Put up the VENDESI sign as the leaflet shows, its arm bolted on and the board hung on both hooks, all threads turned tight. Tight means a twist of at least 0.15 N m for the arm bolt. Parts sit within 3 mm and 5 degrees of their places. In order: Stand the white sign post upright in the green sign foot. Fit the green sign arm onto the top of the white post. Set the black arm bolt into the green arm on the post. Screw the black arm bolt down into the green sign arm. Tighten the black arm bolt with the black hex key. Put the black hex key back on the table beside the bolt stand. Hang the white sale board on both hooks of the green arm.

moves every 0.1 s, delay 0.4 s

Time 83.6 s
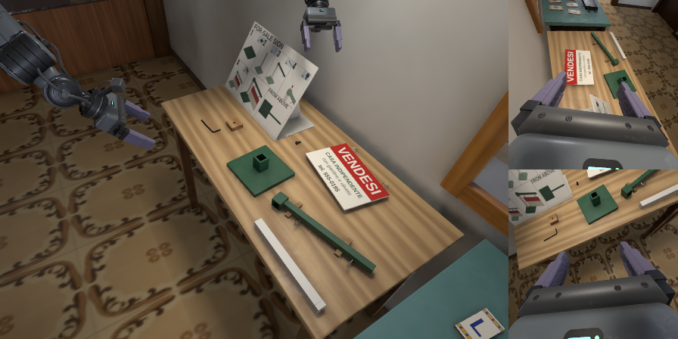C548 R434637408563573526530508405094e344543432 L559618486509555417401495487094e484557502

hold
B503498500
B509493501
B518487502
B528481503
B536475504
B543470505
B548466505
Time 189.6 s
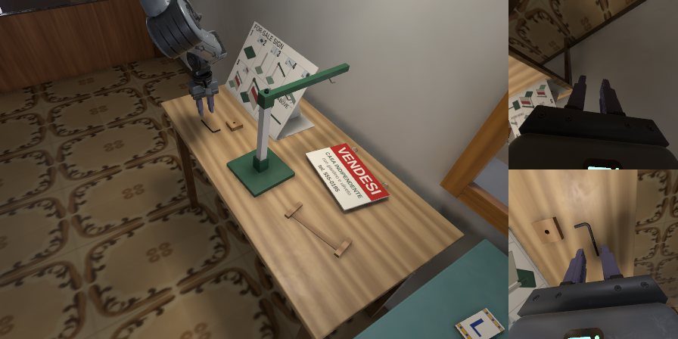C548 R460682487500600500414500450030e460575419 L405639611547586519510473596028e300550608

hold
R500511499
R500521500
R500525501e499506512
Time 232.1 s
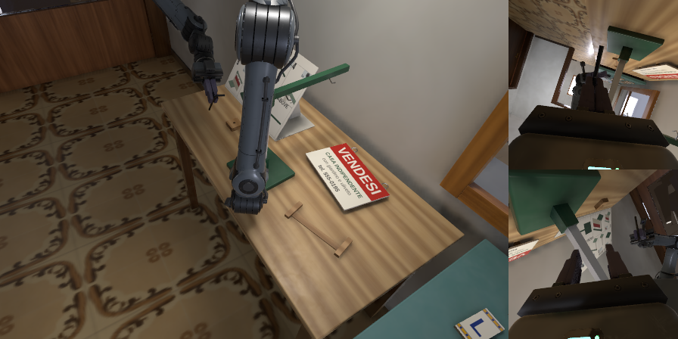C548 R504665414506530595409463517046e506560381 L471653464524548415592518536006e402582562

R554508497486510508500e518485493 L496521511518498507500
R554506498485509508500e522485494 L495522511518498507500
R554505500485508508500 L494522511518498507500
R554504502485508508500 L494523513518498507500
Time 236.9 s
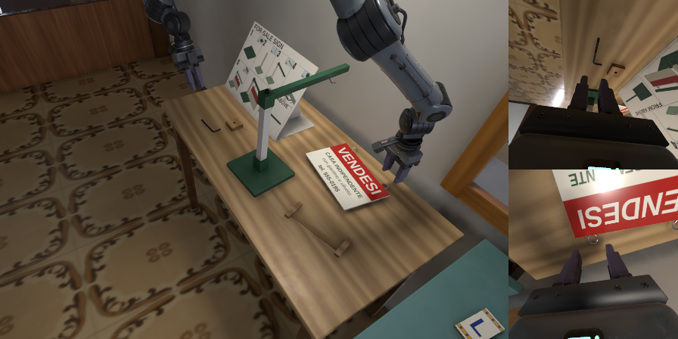C548 R613683411506600502466500594046e555563398 L454661496525590466582499557022e390569577

R501510500500501500460
R501505500500500500460
R500502500
R500501499500500500460
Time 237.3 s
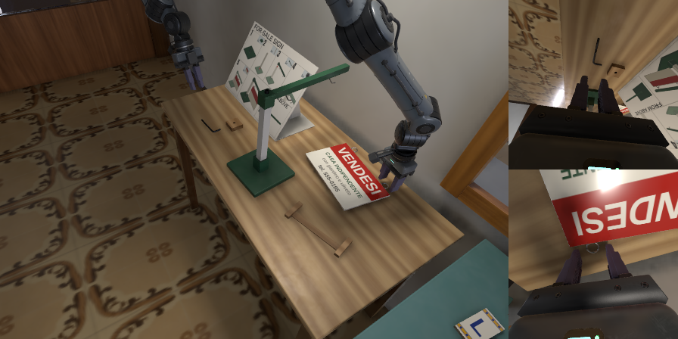C548 R614694412506600502466500594046e558570409 L454661496525591466582499557022e390569577

R500500499500500500471
R500500500
hold
hold
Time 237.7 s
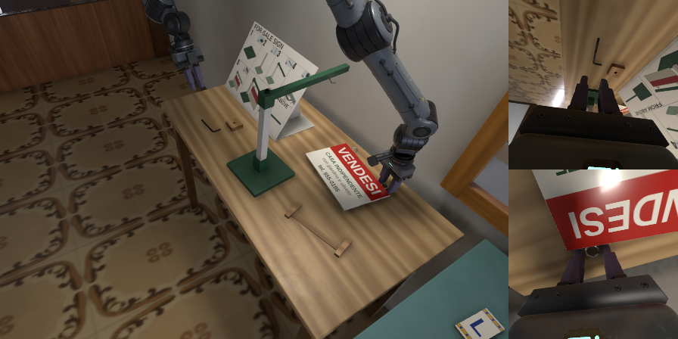C548 R614697412506600503466500594029e560572414 L454661496525591466582499557022e390569577

hold
R499496499501500496500
R498489499503500492500
R497480496505500488500
R497473498506499484500
R495471499507499483500
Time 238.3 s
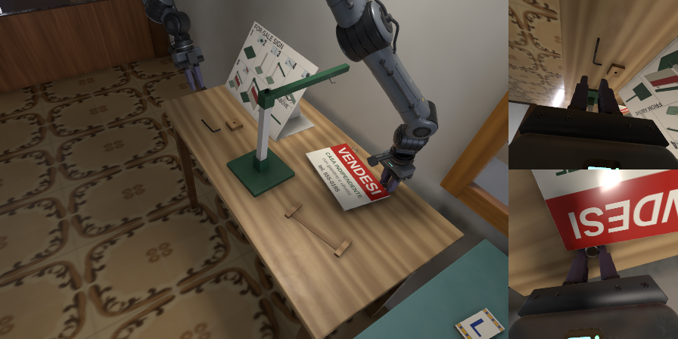C548 R615697412507600503466500594024e560572414 L454661496525591466582499557022e390569577

R494471499508500483500
R492472498508500483500e477475468
R490473497508499482500e478477474
R488474496508499482500
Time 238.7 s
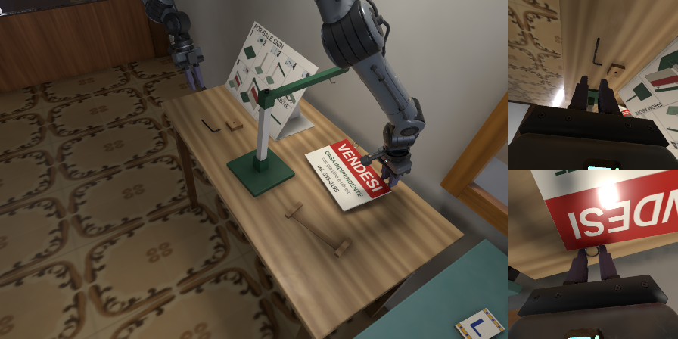C548 R613687411527596509466501594024e547566395 L454661496525590466582499557022e390569577

R487475495507500482500
R485477494507500483500
R484478493507500483500 L500500500
R483479493508500482500
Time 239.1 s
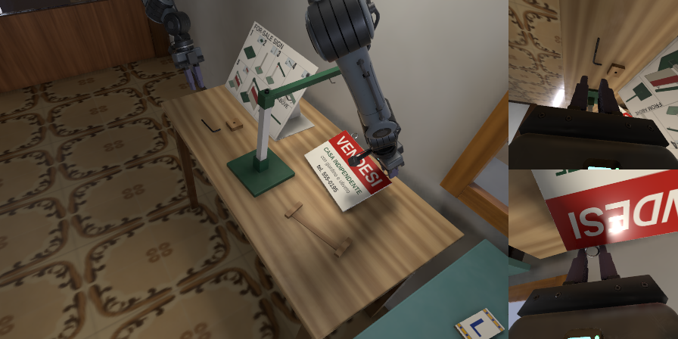C548 R609675410551584519466500594024e536555381 L454661496525590466582499557022e390569577

R481481492508500482500
R479483491507500482500
R479483491507500482500
R478483491507500482500
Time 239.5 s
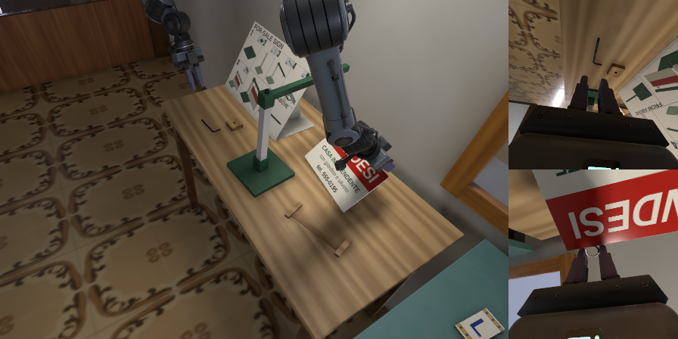C548 R602665408571566526466500594024e524551376 L454661496525591466582499557022e390569577

R477483490507500482500
R476480490507500483500
R475477491507500483500
R476473491506498485500
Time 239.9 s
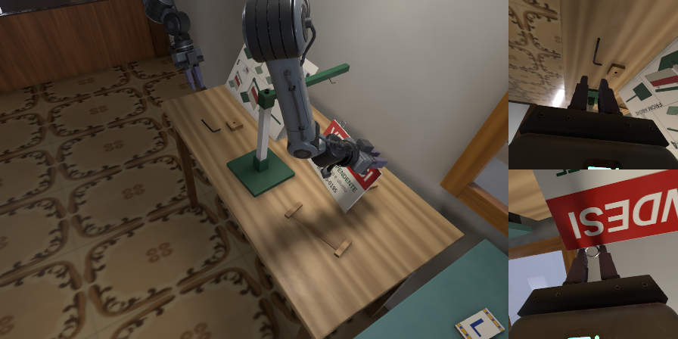C548 R593657404585541532466499594024e509556378 L454661496525591466582499557022e390569577

R478471492505494488500
R489475494502488493500
R500483498500484497500
R508489502499482498500
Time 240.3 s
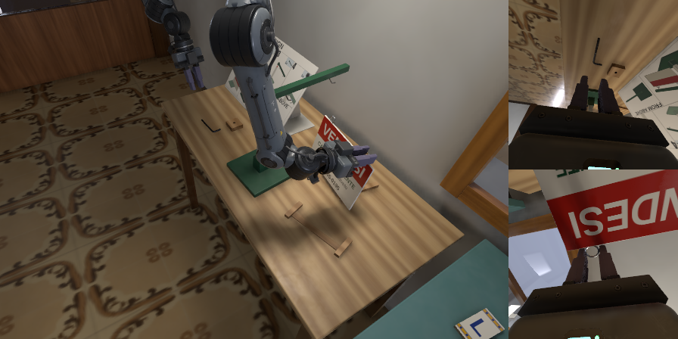C548 R582648400593515535465500594024e496563385 L454661496525591466582499557022e390569577

R510493506499481499500
R511494509499481500500
R511495510499482500500
R510496512500482499500
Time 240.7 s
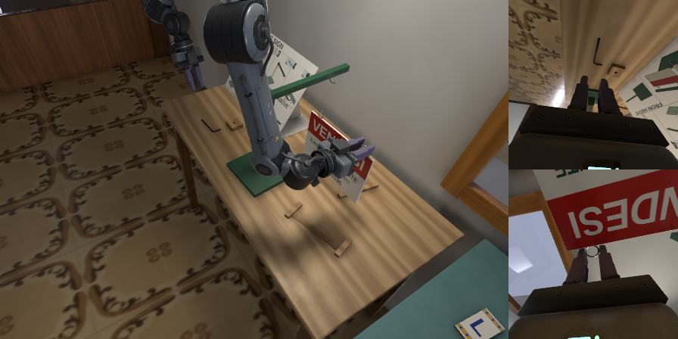C548 R578638398585506552448502585024e494561384 L454661496525590466582499557022e390569577

R509497516500482500500
R508497518500482500500
R507497519500481500500
R505498521500481500500e529503505
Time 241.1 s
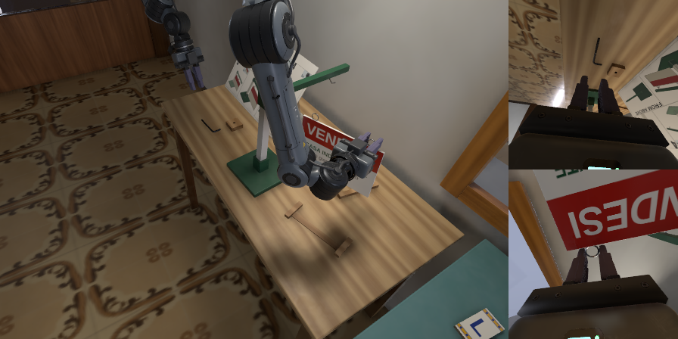C548 R582636402567506574426504567024e505560381 L454661496525590466582499557022e390569577

R503498524500482501500
R501499526501482501500
R499499527501481501500
R497499528501481501500
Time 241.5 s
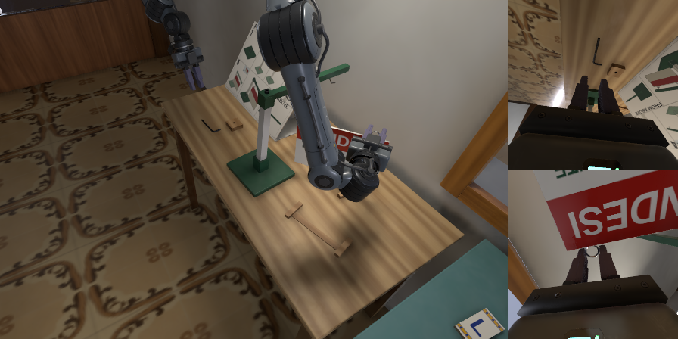C548 R586635410543506590410505543024e516561381 L454661496525591466582499557022e390569577

R495498529501482502500
R493498531501482502500
R492498532502482502500
R490499532502482502500
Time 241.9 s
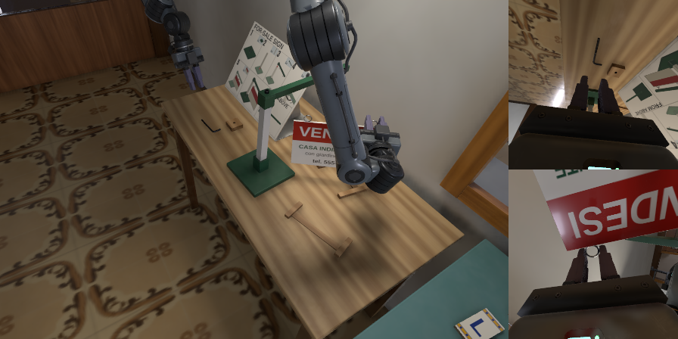C548 R586634422516505599401503516024e529561383 L454661496525591466582499557022e390569577

R488499533502482502500
R486498533502481503500e525503518
R485498533502481503500
R482499533503482502500
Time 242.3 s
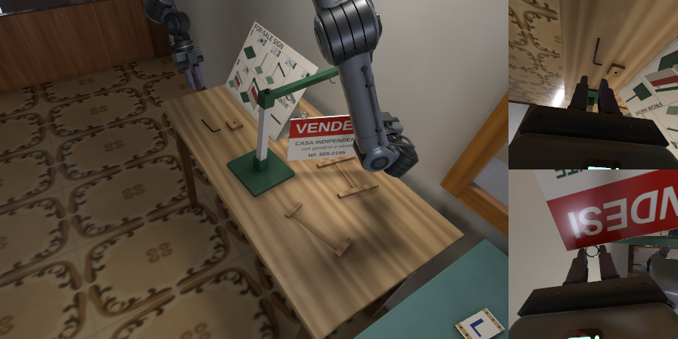C548 R584634436488503599401501488024e541560386 L454661496525591466582499557022e390569577

R481499531503483503500
R483499524503486503500
R488499517502490501500
R493499508501494501500
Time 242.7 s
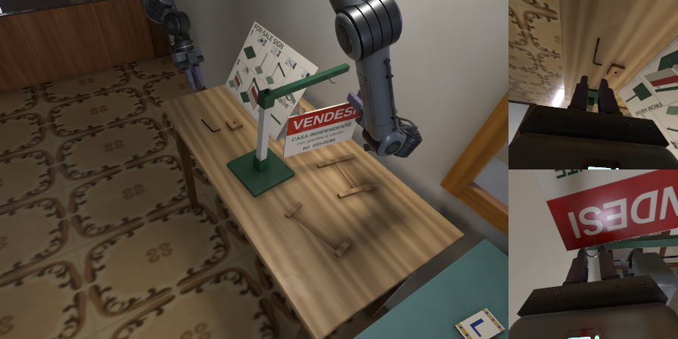C548 R578633451461499592408499461024e553561393 L454661496525591466582499557022e390569577

hold
hold
hold
hold
